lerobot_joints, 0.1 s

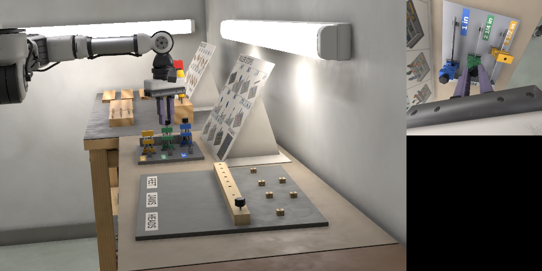R joints -92 96 89 99 83 91 59, 620 353 101, -1 -1 -100, -91 -42 1, 17. Torso joints 620. Base. Camera 511 -1314 404, 12 97 -21, 99 -14 -5
{"j1.pos": -92.4, "j2.pos": 96.1, "j3.pos": 88.9, "j4.pos": 98.5, "j5.pos": 83.1, "j6.pos": 90.7, "j7.pos": 59.0, "grip.pos": 16, "t1.pos": 620.0, "forward.pos": 0.0, "left.pos": 0.0, "turn_left.pos": 0.0}

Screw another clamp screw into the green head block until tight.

{"j1.pos": -92.5, "j2.pos": 95.2, "j3.pos": 88.0, "j4.pos": 98.6, "j5.pos": 83.8, "j6.pos": 91.5, "j7.pos": 88.5, "grip.pos": 15, "t1.pos": 620.0, "forward.pos": 0.1, "left.pos": 0.0, "turn_left.pos": 0.0}
